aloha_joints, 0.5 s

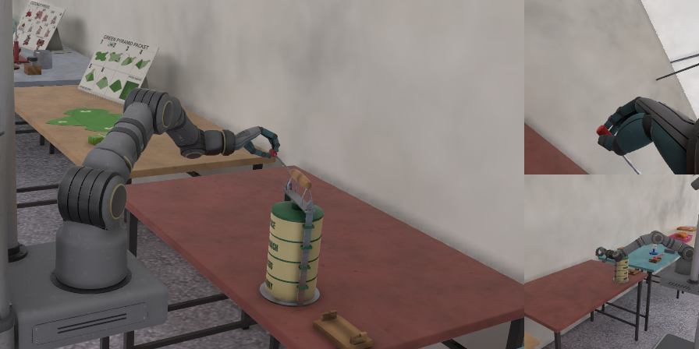R joints -41 57 1 65 69 -61 -53, 657 311 1038, 77 -19 -61, 60 -12 79, 10, tips 14 29 104, 17 52 105, 4 51 105. Torso joints 575. Base. Camera -413 -1247 1589, 53 79 -31, 84 -54 8
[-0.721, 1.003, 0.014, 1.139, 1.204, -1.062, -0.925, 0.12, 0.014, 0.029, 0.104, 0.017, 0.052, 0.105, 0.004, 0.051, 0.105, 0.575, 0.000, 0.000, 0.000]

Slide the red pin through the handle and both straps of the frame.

[-0.743, 1.037, 0.039, 1.152, 1.216, -1.074, -0.888, 0.00, 0.015, 0.045, 0.098, 0.017, 0.041, 0.101, 0.004, 0.046, 0.102, 0.575, 0.000, 0.000, 0.000]
